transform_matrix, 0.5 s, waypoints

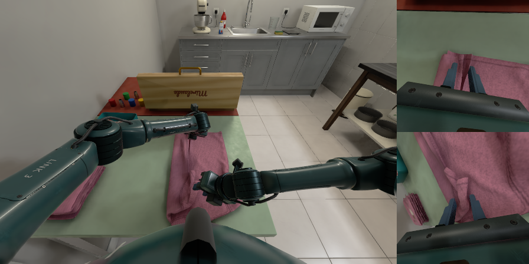R 354 -9 858, 33 49 -80, -20 -80 -57, 31. L 646 41 845, 58 23 -78, 1 -96 -28, 26. Base. Head 0 43. Camera 112 0 1349, 73 0 -68, 0 -100 0
right matrix: 0.922 -0.196 0.335 0.354 -0.349 -0.797 0.494 -0.009 0.170 -0.572 -0.803 0.858; gripper: 0.031
left matrix: 0.813 0.006 0.582 0.646 -0.158 -0.960 0.232 0.041 0.560 -0.281 -0.779 0.845; gripper: 0.026
base: 0.000 0.000 0.000
head: -0.001 0.752

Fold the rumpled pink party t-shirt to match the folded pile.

right matrix: 0.940 -0.150 0.305 0.394 -0.225 -0.948 0.226 -0.116 0.255 -0.281 -0.925 0.938
left matrix: 0.887 0.001 0.462 0.604 -0.021 -0.999 0.043 0.112 0.462 -0.048 -0.886 0.926
